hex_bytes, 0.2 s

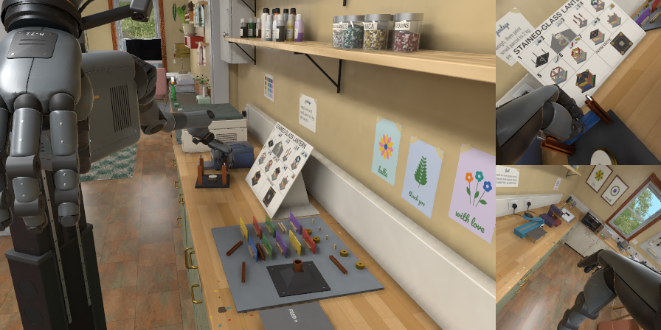R -161 130 333, -1 100 0, 19 1 -98, 96, tips 17 -13 122, 29 106 123, 6 107 125, -18 107 121. L -104 587 1677, 9 100 0, -99 9 5, 0, tips 17 -40 123, 24 -54 125, 6 -53 125, -14 -43 56. Base. Camera 660, 0 32 95, 100 0 0

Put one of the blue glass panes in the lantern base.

8008008008008008000008008008008008008008008008008008008007F88158AF800800800FFF800800800800800800800800800800800800800800800
